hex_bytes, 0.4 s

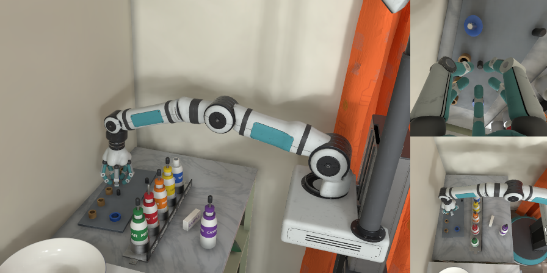R -307 914 1362, -6 100 2, 69 6 -72, 38, tips 0 -27 146, 25 -8 146, 16 22 146, -15 22 146, -26 -8 147. Base. Camera 995, 2 46 89, 100 -4 0

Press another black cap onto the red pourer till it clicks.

80B81891C800800800CFB8008348007CC80E8017E77CF80081A7E280184E80E7F4800800800
